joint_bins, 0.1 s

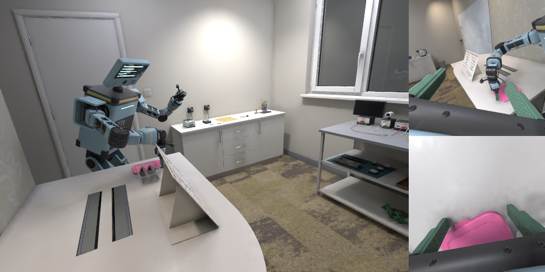R joints 93 35 -96 106 -112 78 58, 433 -136 18, -1 0 -100, 29 -96 0, 107. L joints 56 48 4 105 -50 80 -67, 459 275 423, 13 -99 -7, -92 -9 -39, 110. Torso joints 425. Base. Camera 990 -1346 580, -19 94 -29, 98 18 -8

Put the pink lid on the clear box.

128 130 127 131 127 128 130 247 128 128 128 128 128 128 128 255 128 128 128 128
